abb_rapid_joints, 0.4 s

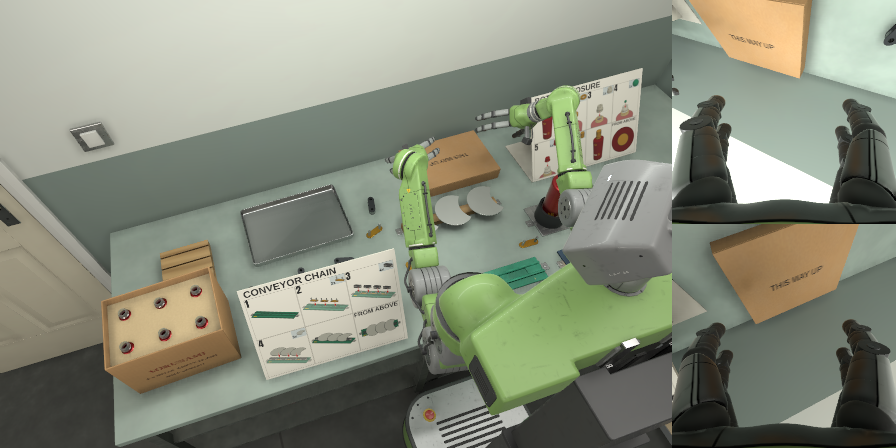R joints 18 32 44 38 57 -101 -59, 755 -296 232, 57 28 -77, 10 91 40, 126, tips 18 -74 147, 18 74 147, -18 74 147, -18 -74 147. L joints -11 10 56 56 38 -86 -50, 722 17 248, 68 -35 -64, 12 92 -38, 126, tips 18 74 147, 18 -74 147, -18 -74 147, -18 74 147. Torso joints 678. Base. Camera -169 476 1297, 56 -13 -82, -30 -95 -6
T_ROB_R: MoveAbsJ [17.5,32.0,43.9,38.5,57.3,-101.2,-58.6], vmax, fine, tool0;
T_ROB_R: g_MoveTo 126.1;
T_ROB_R: Set_thumb [18.4,-73.8,146.7];
T_ROB_R: Set_index [18.4,73.7,146.7];
T_ROB_R: Set_middle [-18.4,73.7,146.7];
T_ROB_R: Set_ring [-18.4,-73.7,146.7];
T_ROB_L: MoveAbsJ [-10.9,9.9,55.6,56.0,38.4,-86.3,-49.7], vmax, fine, tool0;
T_ROB_L: g_MoveTo 126.1;
T_ROB_L: Set_thumb [18.3,73.9,146.8];
T_ROB_L: Set_index [18.4,-74.2,146.9];
T_ROB_L: Set_middle [-18.4,-74.2,146.9];
T_ROB_L: Set_ring [-18.4,74.1,146.9];
Set_torso [677.5];
Set_base [0.0,0.0,0.0];

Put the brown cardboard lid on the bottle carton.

T_ROB_R: MoveAbsJ [17.0,37.8,26.9,35.7,54.2,-85.9,-87.2], vmax, fine, tool0;
T_ROB_R: Set_index [18.4,73.6,146.7];
T_ROB_R: Set_middle [-18.4,73.6,146.7];
T_ROB_R: Set_ring [-18.4,-73.6,146.7];
T_ROB_L: MoveAbsJ [-17.6,27.3,33.5,40.4,29.9,-63.3,-65.7], vmax, fine, tool0;
T_ROB_L: Set_thumb [18.3,74.4,147.1];
T_ROB_L: Set_index [18.4,-74.1,147.0];
T_ROB_L: Set_middle [-18.4,-74.1,147.0];
Set_base [0.0,-0.1,0.0];
